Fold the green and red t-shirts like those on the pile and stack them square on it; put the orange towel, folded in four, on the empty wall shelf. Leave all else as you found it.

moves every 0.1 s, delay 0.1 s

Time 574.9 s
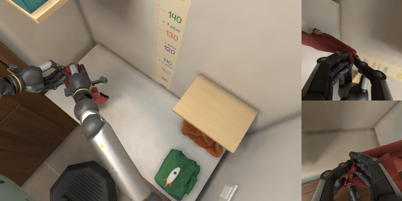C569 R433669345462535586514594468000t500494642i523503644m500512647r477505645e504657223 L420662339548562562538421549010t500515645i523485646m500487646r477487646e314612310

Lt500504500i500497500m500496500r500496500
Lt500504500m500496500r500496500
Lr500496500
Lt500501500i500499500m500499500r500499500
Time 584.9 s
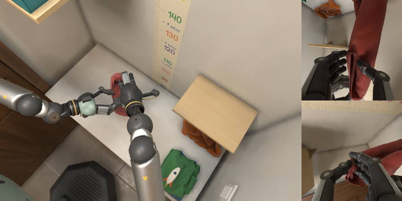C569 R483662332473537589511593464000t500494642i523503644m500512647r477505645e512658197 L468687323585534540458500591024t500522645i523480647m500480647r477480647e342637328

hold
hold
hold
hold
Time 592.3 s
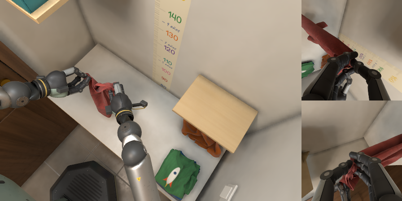C569 R472677328469540586497590457000t500494642i523503644m500512647r477505645e513663195 L442664334556561556514426566000t500505645i523506643m500489650r477505643e330609308

hold
hold
hold
hold
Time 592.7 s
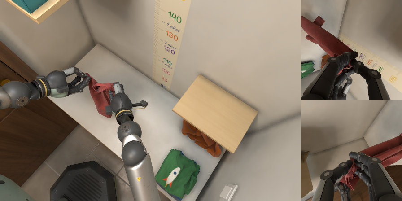C569 R472677328469540586497590457000t500494642i523503644m500512647r477505645e513663195 L442664334556561556514426566000t500505645i523506643m500489650r477505643e330609308

hold
hold
hold
hold
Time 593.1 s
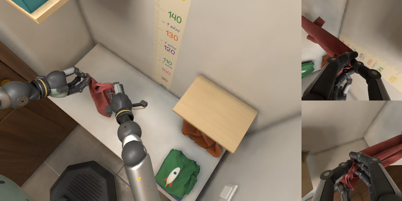C569 R472677328469540586497590457000t500494642i523503644m500512647r477505645e513663195 L442664334556561556514426566000t500505645i523506643m500489650r477505643e330609308

hold
hold
hold
hold
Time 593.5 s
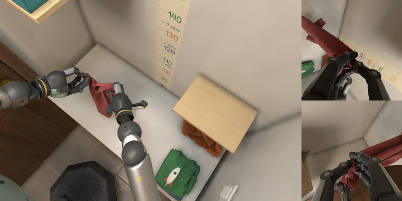C569 R472677328469540586497590457000t500494642i523503644m500512647r477505645e513663195 L442664334556561556514426566000t500505645i523506643m500489650r477505643e330609308

hold
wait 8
R495502500499500501500 L497498501501500501500
R491506502497500502500 L494496503502501502500
R486510504496501503500 L492494505503502503500e495497497
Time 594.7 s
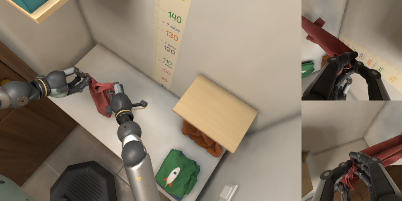C569 R471677329469541586497590456000t500494642i523503644m500512647r477505645e513663195 L441664334555561556515426566000t500505645i523506643m500489650r477505643e330609308

R482513506496501503500 L490492506504502504500
R481514506496501504500 L489491506504502504500
R482513505495501504500 L490492506504502504500
R485511504496501503500 L492493505503502504500
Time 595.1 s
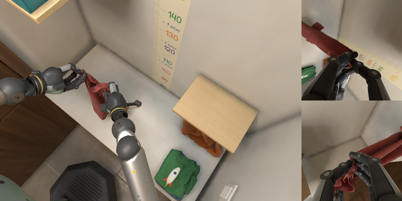C569 R465683331468544584492587451000t500494642i523503644m500512647r477505645e512664201 L438661337553561558521424561000t500505645i523506643m500488650r477505643e327607306

R490507503497501502500 L494495503502501503500
R495504500t500504499i500501500m500493498r500499500 L496496502502501501500
R498502498t500497501i500506501m500497499r500503501 L497497500
Rt500492502i500510502m500501500r500507502 L497497500
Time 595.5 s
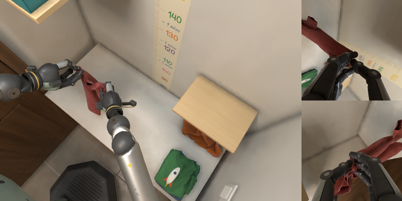C569 R460687333467547582488584447000t500494642i523503644m500512647r477505645e512664204 L436659339552562559525423558000t500505645i523506643m500488650r477505643e325607306

R499500498t500493502i500507502m500499500r500506502 L497497500
R499501498t500490502i500507501m500503500r500507501 L497497500501500501500
R499502498t500496501i500503501m500501500r500503500 L497497500
Rt500495501i500505501m500504500r500505500 L498497500500501500500
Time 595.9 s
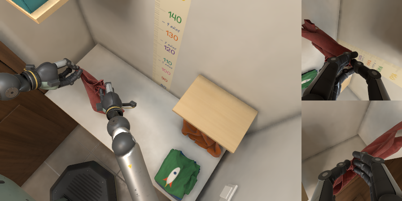C569 R460688332467547582488584447007t500487644i523512646m500512647r477512647e512665204 L435658339552561559526422557000t500505645i523506643m500488650r477505643e324607306

R499501498t500499500i500502500m500502500r500502500 L498497500500501500500
R499501498t500495500i500505500m500505500r500505500e500498499 L497497501
R499501498t500499500i500501500m500501500r500501500 L497497501
R499501498t500496500i500504500m500504500r500504500 L497497500501500501500
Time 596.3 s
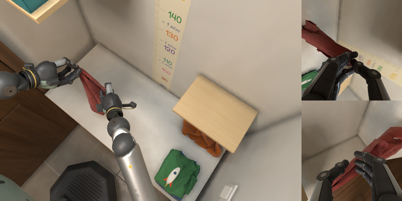C569 R460689331467547582488584447015t500483645i523516647m500516647r477516647e512665203 L434657340552562559527422557000t500505645i523506643m500488650r477505643e324607306

R500501497t500498500i500501500m500501500r500501500 L497497500501501501500
R502500492t500495500i500504500m500504500r500504500 L497498500501501501500
R505499486t500499500i500501500m500501500r500501500 L497498501502500501500
R508500479t500496500i500504500m500504500r500504500 L496497501503500502500
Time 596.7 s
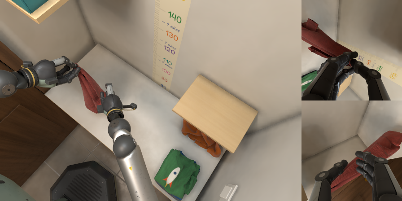C569 R461690330467547582488584447021t500480645i523519647m500519647r477519647e512665201 L433656340552562559529422556000t500505645i523506643m500488650r477505643e323607305

R510502474t500499500i500501500m500501500r500501500 L495497501504501503500
R507503476499501502500t500496500i500504500m500504500r500504500 L495497501504501503500
R504503481498503504500t500493500i500507500m500507500r500507500 L496497502503500502500
R501505485496506507500 L496497502502500502500
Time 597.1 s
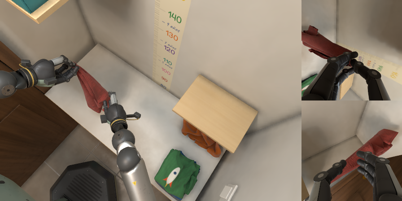C569 R465690320467547582487584447026t500477645i523521647m500521647r477521647e514667191 L432655341550561562532421552000t500505645i523506643m500488650r477505643e323606304

R499507488494508510500 L496498502502501501500
R498510489493509512500 L496498502
R498512490494510512500 L495497501501501500500
R497514490494510512500 L496497500
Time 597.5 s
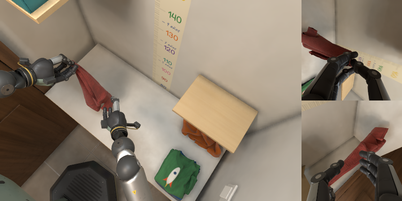C569 R466694314470549582469576443039t500471645i523528647m500528647r477528647e514668186 L431655343549560563534420549000t500505645i523506643m500488650r477505643e322606304

R497515491493509512500 L497498500501501501500
R498517493493509512500 L497498500502501501500
R498520494493509512500
R498516496495508509500e500503500 L498499500
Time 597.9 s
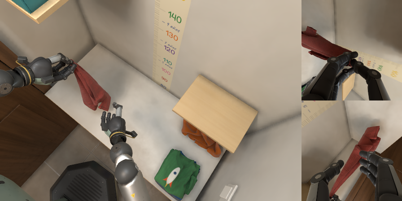C569 R465701311472552581447562442039t500471645i523528647m500528647r477528647e514671184 L430654343550559563536419547000t500505645i523506643m500488650r477505643e321606304

R498511498497505506500e500501501 L498499500
R498505499498503503500 L498499500501501500500
R498502499499501501500
L498500499500500500500
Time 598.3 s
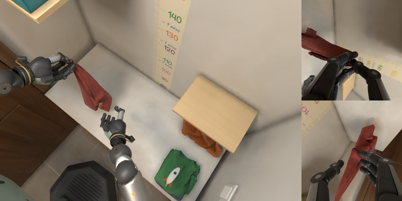C569 R465707310474554580436553444039t500471645i523528647m500528647r477528647e514672183 L430654343550559564536419546000t500505645i523506643m500488650r477505643e321606304

hold
hold
hold
hold
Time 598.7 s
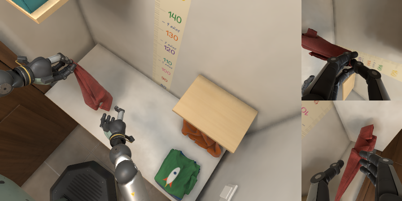C569 R465707310474554580436553444039t500471645i523528647m500528647r477528647e514672183 L430654343550559564536419546000t500505645i523506643m500488650r477505643e321606304

hold
hold
hold
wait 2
R495502498500503502500
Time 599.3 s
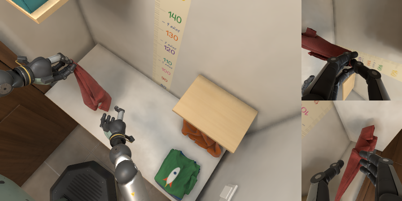C569 R465707310474554580436553444039t500471645i523528647m500528647r477528647e514672184 L430654343550559564536419546000t500505645i523506643m500488650r477505643e321606304

R490505496501506505500m500499500r500499500
R485508496501510507500
R482510496502513509500t500501500i500499500
R481511497502513510500
